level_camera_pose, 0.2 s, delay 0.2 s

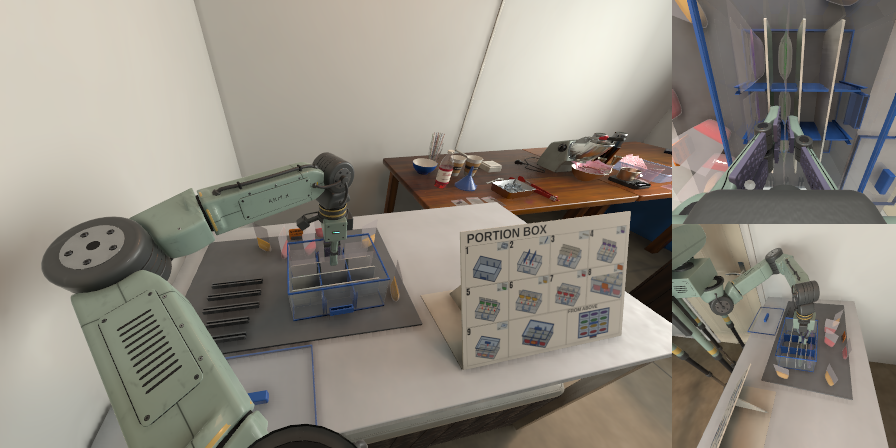R -8 437 433, 0 100 0, 18 0 -98, 8. Base. Camera 542, 0 60 80, 100 0 0
R498609358500600500518500402008 B500500500

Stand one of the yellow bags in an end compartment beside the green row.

R500597359500600500523500403009
